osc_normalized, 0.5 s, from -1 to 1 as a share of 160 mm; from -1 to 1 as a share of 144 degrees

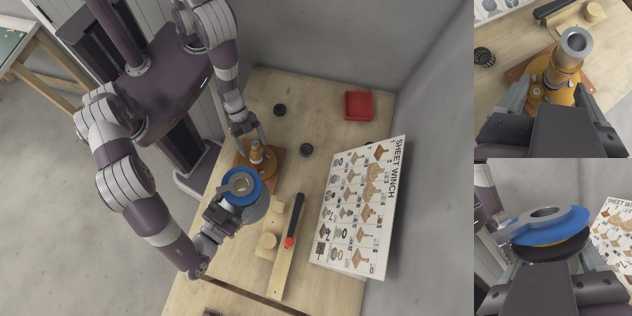R 465 -176 319, 2 100 -8, 100 -2 1, 74. L 370 13 132, 57 -32 -75, -49 -87 0, 78. Base. Camera 619 -305 1033, -28 26 -92, 84 54 -11

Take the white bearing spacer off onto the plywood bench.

[0.000, 0.000, 0.000, 0.000, 0.000, 0.000, -0.38, 0.129, -0.098, -0.079, -0.011, -0.017, -0.004, -0.66, 0.000, 0.000, 0.000]
